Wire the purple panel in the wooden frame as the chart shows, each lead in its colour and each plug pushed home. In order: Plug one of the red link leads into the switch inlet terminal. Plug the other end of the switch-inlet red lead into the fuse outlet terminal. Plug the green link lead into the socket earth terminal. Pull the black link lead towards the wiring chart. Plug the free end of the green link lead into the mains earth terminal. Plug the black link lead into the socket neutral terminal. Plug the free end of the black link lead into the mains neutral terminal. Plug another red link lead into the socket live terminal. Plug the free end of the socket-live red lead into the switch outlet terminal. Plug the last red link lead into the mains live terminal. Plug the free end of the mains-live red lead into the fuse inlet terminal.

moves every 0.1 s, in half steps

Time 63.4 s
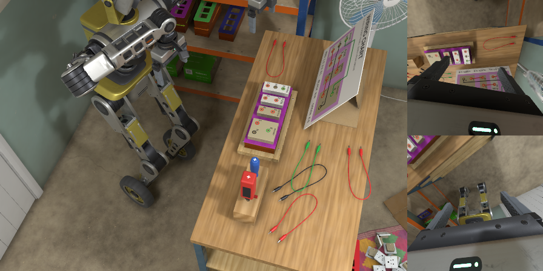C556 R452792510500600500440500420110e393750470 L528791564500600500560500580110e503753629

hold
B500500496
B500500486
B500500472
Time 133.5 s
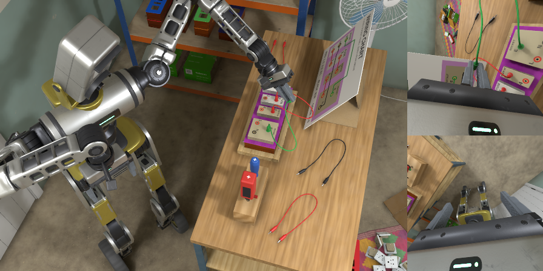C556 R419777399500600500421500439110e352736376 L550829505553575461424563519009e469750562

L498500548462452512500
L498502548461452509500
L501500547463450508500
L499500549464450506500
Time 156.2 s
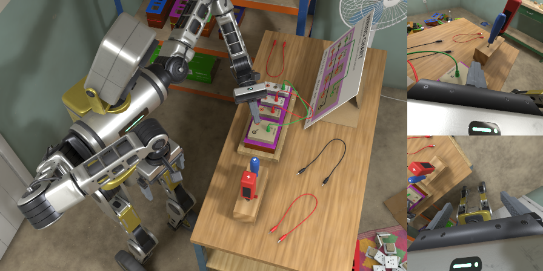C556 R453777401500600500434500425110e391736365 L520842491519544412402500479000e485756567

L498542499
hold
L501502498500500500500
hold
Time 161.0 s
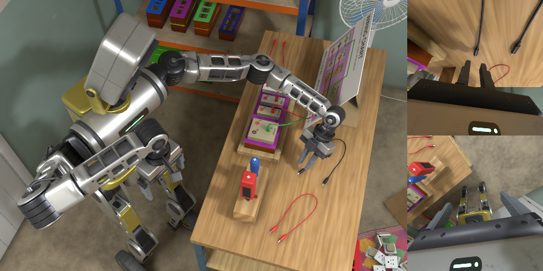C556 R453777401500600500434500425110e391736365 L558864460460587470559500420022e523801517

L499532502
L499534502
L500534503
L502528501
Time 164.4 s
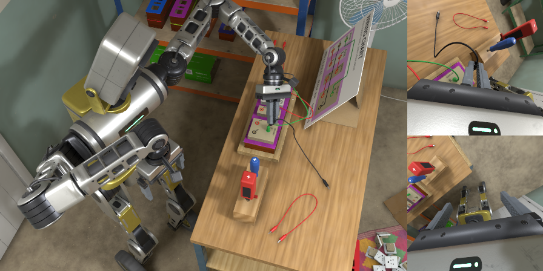C556 R453777401500600500434500425110e391736365 L532829481495573432414462465009e485772572

L457506536473516451500e403506539
L459514532475510455500
L466528527481504462500
L476542520487502471500
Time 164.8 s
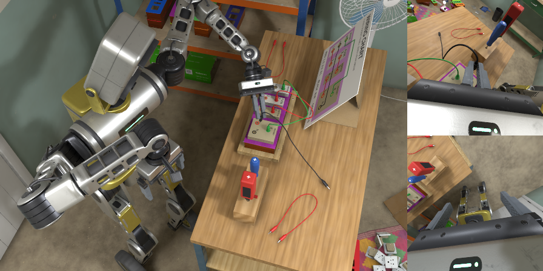C556 R453777401500600500434500425110e391736365 L522833489513555418403492479009e464777579

L485556511491502481500
L493562507496500492500
L497560505500500497500
L499544502
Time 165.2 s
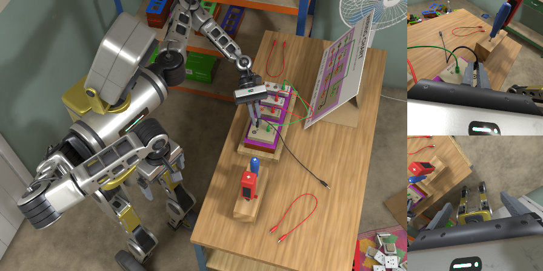C556 R453777401500600500434500425110e391736365 L520845491518550415402500479009e461785580

L500520500
L499506502
hold
hold
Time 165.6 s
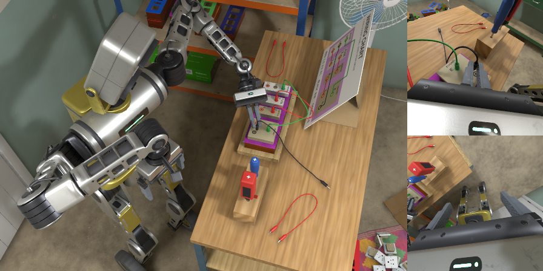C556 R453777401500600500434500425110e391736365 L520848491518551416402500479009e462786579

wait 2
L497500500
L493502500
L490502500498500499500
L490502503
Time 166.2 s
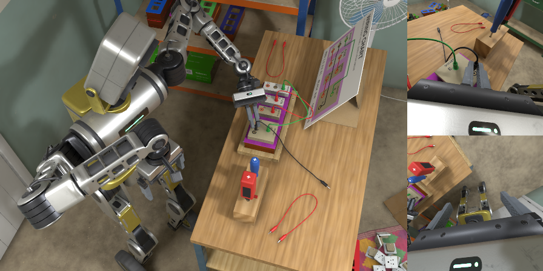C556 R453777401500600500434500425110e391735365 L519848491518550415402500479009e461787580

L493504503498500499500
L497506500
L500508500
L500510500
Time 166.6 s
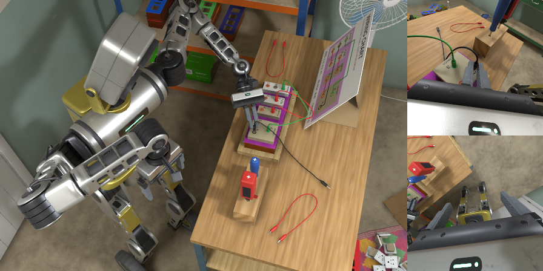C556 R453777401500600500434500425110e391735365 L518849492518549415402500479009e460788580

L500510500
L500510500
L500514500
L500514500
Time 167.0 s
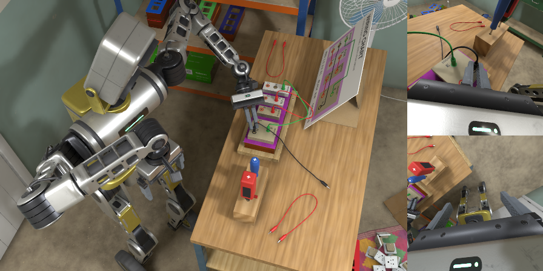C556 R453777401500600500434500425110e391735365 L518851492518549415402500479009e460789579

L500516500
L500516500
L500518500
L500522500
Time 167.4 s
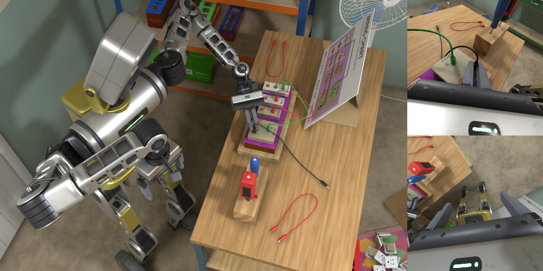C556 R452777401500600500434500425110e391735365 L518852492518548414402501479009e460791579

L500520500
L500518500
L500516500
L500512500
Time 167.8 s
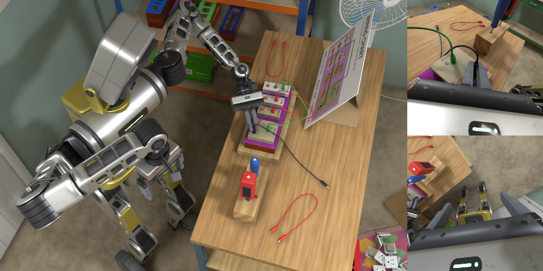C556 R452777401500600500434500425110e391735365 L518853492519547414402501479009e460792579

L500508500
L500504500
L500502500
hold
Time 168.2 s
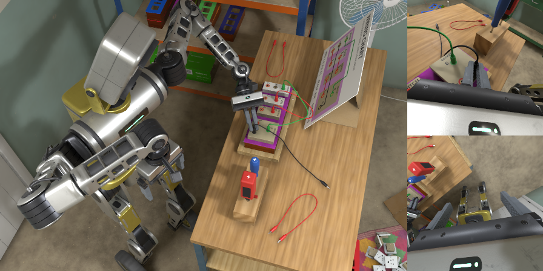C556 R453778401500600500434500425110e391736365 L518853492518549415402500479009e460791579

hold
L500502500502500501513
hold
hold
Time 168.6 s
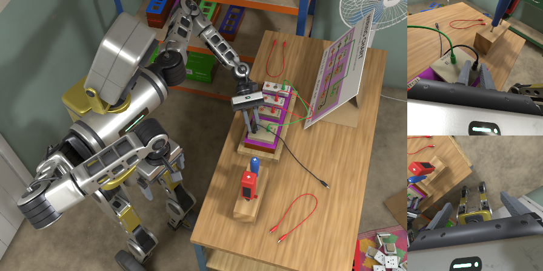C556 R453777401500600500434500425110e391736365 L518853492518549415402500479022e461790579

hold
L499496502
L497486515
L496472526
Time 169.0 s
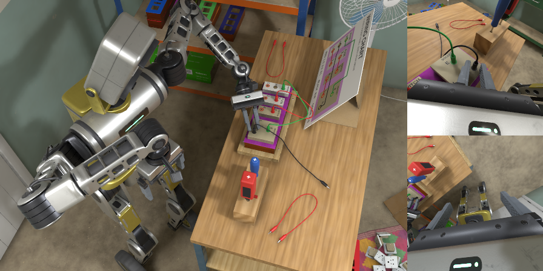C556 R453777401500600500434500425110e391735365 L518852493518550415402500479022e459789580

L496456529500502497500
L498446523502504494500
L506446512505510486500
L516454499509516477500
